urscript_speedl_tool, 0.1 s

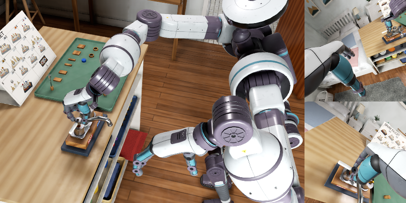R -239 940 878, 0 100 1, -96 0 28, 11, tips 23 37 153, 23 80 155, 8 56 79. L 83 698 488, -1 100 0, 100 1 -6, 119, tips 21 14 152, 30 -130 154, 6 -130 154. Camera 1927, 4 68 73, 100 -6 0

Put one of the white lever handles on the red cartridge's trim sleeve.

speedl(in_tool([0.000, 0.000, 0.000, 0.00, 0.00, 0.00]), a=5) # right
rq_move(255) # right
set_thumb([-0.017, -0.002, -0.009]) # right
set_index([0.000, 0.000, 0.000]) # right
set_middle([0.000, 0.000, 0.000]) # right
speedl(in_tool([0.000, 0.000, 0.000, 0.00, 0.00, 0.00]), a=5) # left
rq_move(0) # left
set_thumb([0.000, 0.000, 0.000]) # left
set_index([0.000, 0.000, 0.000]) # left
set_middle([0.000, 0.000, 0.000]) # left
